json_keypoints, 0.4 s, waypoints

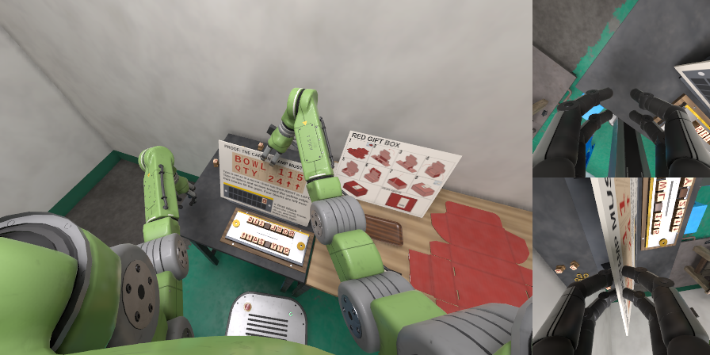R 585 66 1104, 0 34 -94, -95 29 10, 0, tips 18 -6 145, 18 7 146, -18 7 146, -18 -6 146. L 442 387 954, 0 -1 -100, 47 -88 0, 23, tips 18 20 147, 18 -20 147, -18 -20 147, -18 20 147. Base. Head 8 55. Camera 107 12 1670, 57 8 -82, 14 -99 0
{"right": {"points": [584.4, 25.2, 1216.4, 594.3, 63.3, 1102.6, 575.3, 69.1, 1104.6], "thumb": [18.2, -6.4, 145.3], "index": [18.4, 7.3, 146.0], "middle": [-18.4, 7.2, 145.9], "ring": [-18.4, -6.4, 145.7]}, "left": {"points": [442.5, 388.0, 1074.3, 452.2, 368.2, 954.3, 431.7, 406.5, 954.2], "thumb": [18.0, 19.8, 146.9], "index": [18.4, -19.7, 146.8], "middle": [-18.4, -20.2, 146.5], "ring": [-18.4, 20.2, 146.8]}, "base": [0.0, 0.0, 0.000], "head": [0.140, 0.959]}

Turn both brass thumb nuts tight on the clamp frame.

{"right": {"points": [631.1, 12.6, 1199.3, 628.4, 54.0, 1086.2, 609.3, 59.9, 1090.7], "thumb": [18.0, 17.7, 130.3], "index": [18.4, -28.6, 122.1], "middle": [-19.4, -26.8, 123.9], "ring": [-19.4, 30.6, 116.8]}, "left": {"points": [440.6, 388.5, 1075.0, 450.4, 368.5, 955.1, 430.0, 406.7, 954.9], "thumb": [18.1, 19.6, 146.9], "middle": [-18.4, -20.1, 147.0], "ring": [-18.4, 21.2, 146.5]}, "base": [0.0, -0.1, 0.000]}
